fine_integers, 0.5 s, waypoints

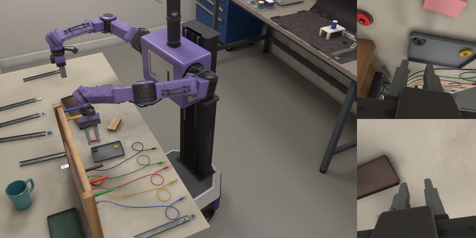R 432 -483 121, 0 0 -100, -29 -96 0, 28. L 533 37 66, 17 56 -81, -96 30 0, 28. Base. Camera 962 1199 1169, -47 -61 -64, -79 62 0
43156,-48349,12073,31070,-4614,-16,2786,53337,3727,6593,-15401,20899,4967,2823,0,0,0

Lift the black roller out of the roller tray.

43157,-48343,12075,31070,-4614,-16,2786,53377,3759,3446,-15504,20843,4999,923,1,2,1
